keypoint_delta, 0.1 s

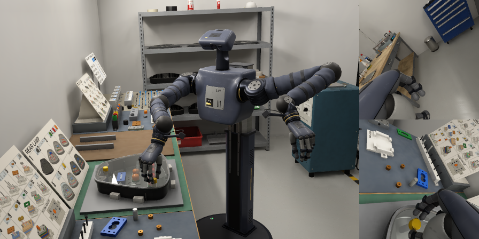R -129 639 1314, 0 100 0, -57 0 -82, 26, tips 15 26 124, 24 67 126, 6 67 125, -10 41 65, -21 39 58. L 438 552 1272, 6 98 -18, -29 19 94, 27, tips 15 -26 124, 23 -68 126, 6 -67 126, -10 -40 66, -21 -39 60. Base. Camera 734, -1 29 96, 100 4 0

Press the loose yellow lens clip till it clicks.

R499487499494502495494499495t499499500i500500500m500500500r500500501l500501502 L500500500499501505501499496t500501500i500500500m500500500r500500500l501500500
